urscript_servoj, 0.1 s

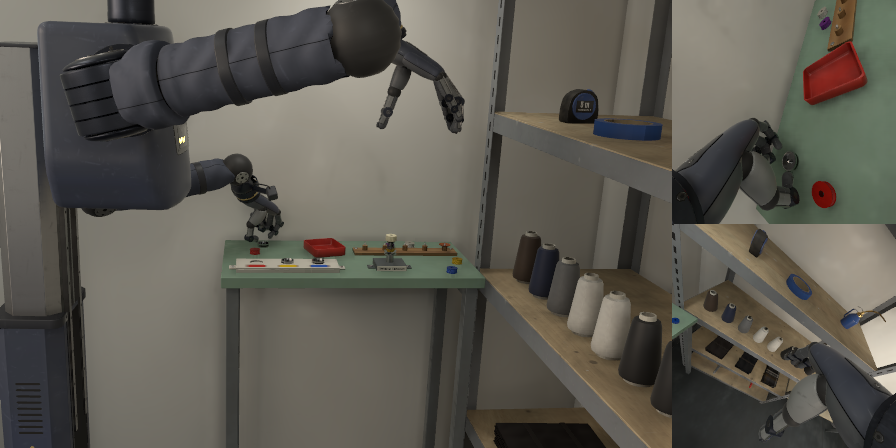R joints 105 17 -80 103 -110 97 -97, 508 14 379, 0 0 -100, 100 0 0, 96, tips 15 -12 123, 21 106 124, 4 106 125, -13 107 122, -28 104 102. L joints -36 19 43 121 14 -69 23, 235 568 14, -12 11 -99, -67 -74 0, 22, tips 16 -21 107, 17 -73 108, 6 -43 74, -10 -40 66, -21 -39 60. Torso joints 787. Base. Camera 300 -1188 511, 6 97 -25, 100 -6 4
servoj([1.8329, 0.3034, -1.4009, 1.8062, -1.9171, 1.7002, -1.6925]) # right
rq_move(0) # right
set_thumb([0.015, -0.012, 0.123]) # right
set_index([0.021, 0.106, 0.124]) # right
set_middle([0.004, 0.106, 0.125]) # right
set_ring([-0.013, 0.107, 0.122]) # right
set_little([-0.028, 0.104, 0.102]) # right
servoj([-0.6330, 0.3324, 0.7527, 2.1046, 0.2419, -1.2123, 0.4094]) # left
rq_move(196) # left
set_thumb([0.016, -0.021, 0.107]) # left
set_index([0.017, -0.073, 0.108]) # left
set_middle([0.006, -0.043, 0.074]) # left
set_ring([-0.010, -0.040, 0.066]) # left
set_little([-0.021, -0.039, 0.060]) # left
set_torso([0.787])
set_base([0.000, 0.000, 0.0000])

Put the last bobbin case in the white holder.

servoj([1.8331, 0.3038, -1.4008, 1.8071, -1.9169, 1.7004, -1.6920]) # right
servoj([-0.6237, 0.3155, 0.7292, 2.0730, 0.2148, -1.1733, 0.4097]) # left
set_base([0.000, 0.000, 0.0005])
